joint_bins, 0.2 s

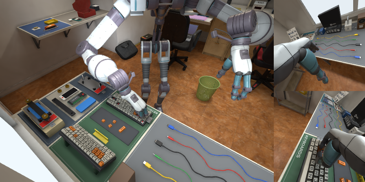R joints 47 49 -36 105 64 -65 -3, 653 -226 32, -13 5 -99, 77 64 -7, 6, tips 24 39 134, 26 76 135, 9 55 92. L joints 85 45 -57 113 48 -90 55, 730 162 290, 0 0 -100, -100 0 0, 119, tips 21 14 152, 30 -130 154, 6 -130 154. Torso joints 509. Base. Camera 1177 -274 722, -71 5 -70, 8 100 -1

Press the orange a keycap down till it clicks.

126 127 127 127 123 130 132 14 128 128 128 128 128 128 128 128 128 128 128 128 128 128 128 128 255 128 128 128 128 128 128 128 128 128 128 128 128 128
